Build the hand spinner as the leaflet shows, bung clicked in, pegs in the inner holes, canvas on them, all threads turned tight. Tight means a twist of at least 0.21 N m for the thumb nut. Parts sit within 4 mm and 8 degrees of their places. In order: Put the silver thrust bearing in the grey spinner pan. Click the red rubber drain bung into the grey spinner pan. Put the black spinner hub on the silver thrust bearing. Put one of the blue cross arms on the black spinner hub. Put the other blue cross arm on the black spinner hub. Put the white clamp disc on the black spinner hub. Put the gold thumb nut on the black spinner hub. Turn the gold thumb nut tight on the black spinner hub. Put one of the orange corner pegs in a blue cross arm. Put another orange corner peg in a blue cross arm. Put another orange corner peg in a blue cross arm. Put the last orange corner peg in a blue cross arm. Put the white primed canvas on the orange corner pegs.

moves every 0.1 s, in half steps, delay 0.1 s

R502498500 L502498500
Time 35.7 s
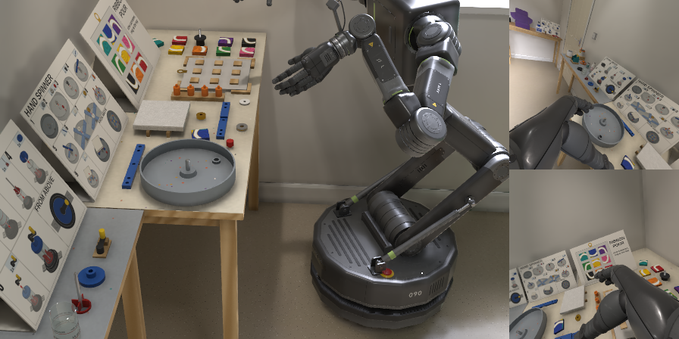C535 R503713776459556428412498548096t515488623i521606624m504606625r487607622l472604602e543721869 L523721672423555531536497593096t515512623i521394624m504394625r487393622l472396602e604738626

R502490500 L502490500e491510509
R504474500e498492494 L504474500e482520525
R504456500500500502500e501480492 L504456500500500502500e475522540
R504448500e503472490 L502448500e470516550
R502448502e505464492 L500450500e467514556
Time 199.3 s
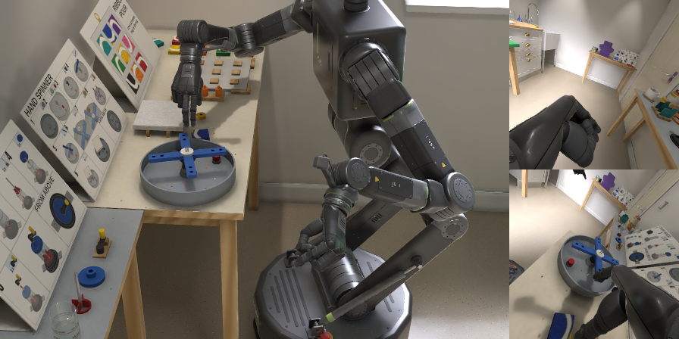C535 R461764696501600500484501401089t516494624i524595626m506600625r490540566l478539559e499748780 L523751523424557468460499592000t521456581i517452624m506456574r490459566l478461560e615759589

R503516558500498500500t499513500i500489500m500487500
R504522581500496500500t499512500i500488500m500487500
R506528595500494500500t500512500i500488500m500488500
R507534607500494502500t500512500i500490500m500488500
R507534609500494502500t500509500i500495500m500495500
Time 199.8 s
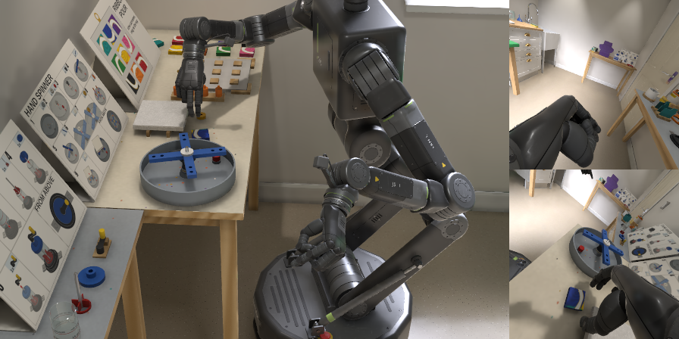C535 R463770716501600500488500401050t515514624i524577625m506580625r490540566l478539559e511745795 L523751524424557468461500592000t521456581i517452624m506456574r490459566l478461560e615759589

R504534601500494500500t500503500i500497500m500495500
R503530587500494500500t500502500i500499500m500497500
R503526564t500502500i500497500
R500522546500496500500t500501500i501500500
R500514524t500501500i500501500
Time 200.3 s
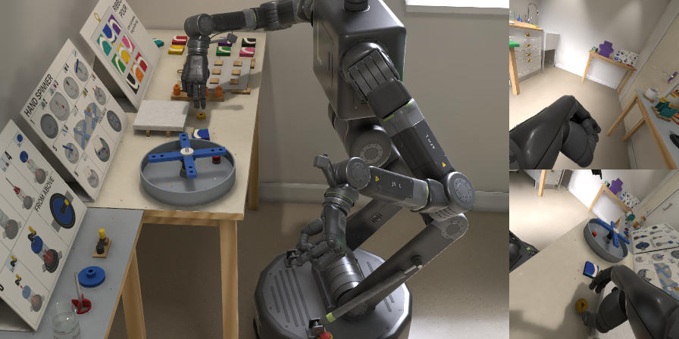C535 R464777734500600500492500400040t515519624i524573625m506575625r490540566l478539559e522739806 L524751524424557468461500592000t521456581i517452624m506456574r490459566l478461560e615759589

R499508510
hold
hold
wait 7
R496500498
hold
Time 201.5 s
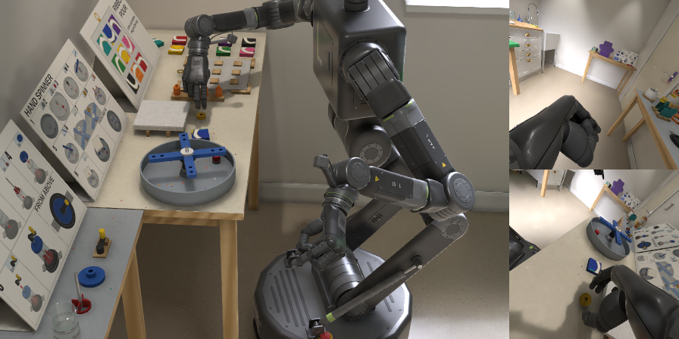C535 R464778736500600500493500400041t515519625i524574625m506575625r490540566l478539559e523738807 L524751524424557468460500592000t521456581i517452624m506456574r490459566l478461560e615759589

hold
hold
R496504496
R495510492
R493520487
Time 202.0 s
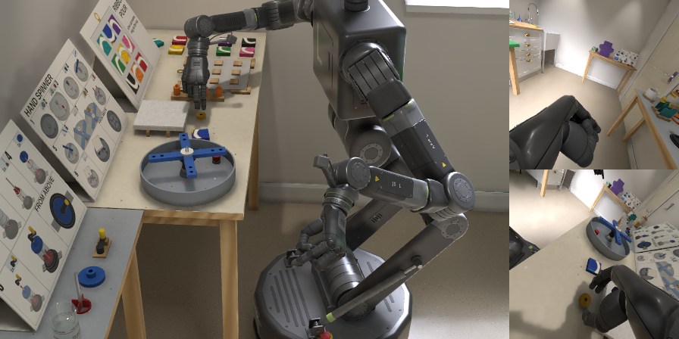C535 R464779736500600500493500400041t515519625i524574625m506575625r490540566l478539559e523738806 L524751524424557468460500592000t521456581i517452624m506456574r490459566l478461560e615759589

R491530485
R493538487
R495538494
R498530496
R498520500
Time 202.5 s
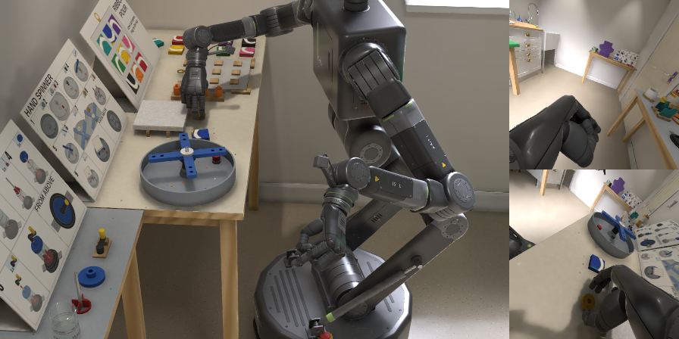C535 R463787733500600500493500400041t515519625i524574625m506575625r490540566l478539559e522743803 L524751524424557468460500592000t521456581i517452624m506456574r490459566l478461560e615759589

R498510500
hold
hold
Rt500505500i500494500m500495500
Ri500490500m500490500
Rt500505500i500495500m500495500
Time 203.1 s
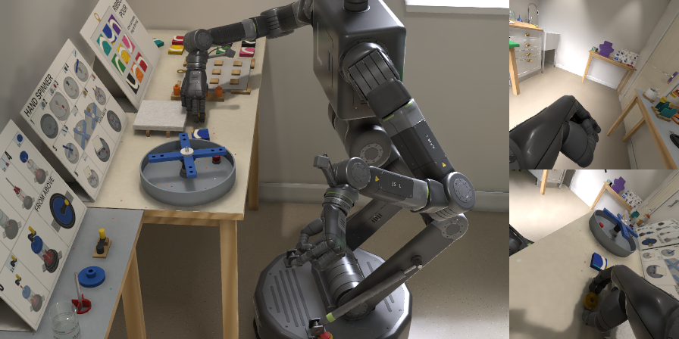C535 R463789733500600500493500400033t515522625i524569626m506570625r490540566l478539559e523744803 L524751524424557468460500592000t521456581i517452624m506456574r490459566l478461560e615759589

Rt500505500i500495500m500495500
Rt500505500
Rt500505500
Rt500505498i500498499m500499499
Rt501511497i499495498m500496498r500500497l501501498
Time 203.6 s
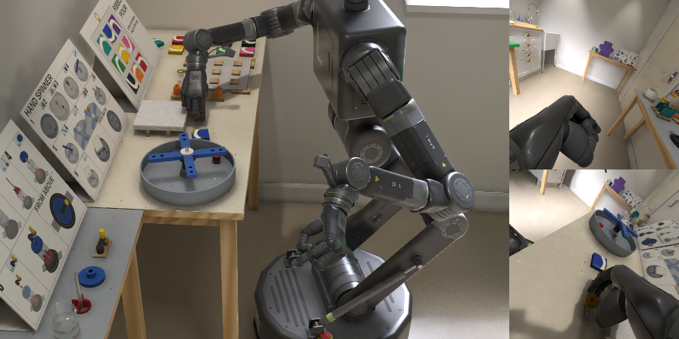C535 R463788733500600500493500400024t515526625i524565626m506565625r490540566l478539559e523744803 L524751524424557468460500592000t521456581i517452624m506456574r490459566l478461560e615759589

Rt501515496i499492498m500494498
Rt502515496i499491498m500494498r500500497l501500497
Rt501513497r500500497l500500498
Rt501510498i499493498m500496499r500500497l500500498
Rr500500497l500500498
